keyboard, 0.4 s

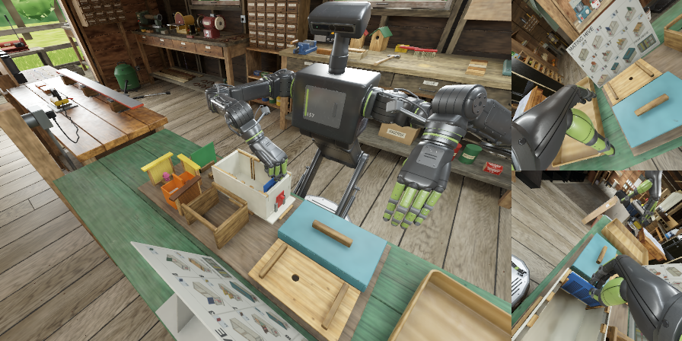R 42 488 566, 4 100 -1, 80 -4 -60, 0, tips 15 39 124, 24 55 125, 6 53 125, -10 41 62, -21 40 56. L 301 394 356, 0 100 0, 64 0 77, 96, tips 15 12 123, 21 -106 124, 4 -106 125, -13 -107 122, -28 -104 102. Base. Camera 646, -3 63 77, 100 4 0

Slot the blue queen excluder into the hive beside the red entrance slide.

R> a1 f11 x1
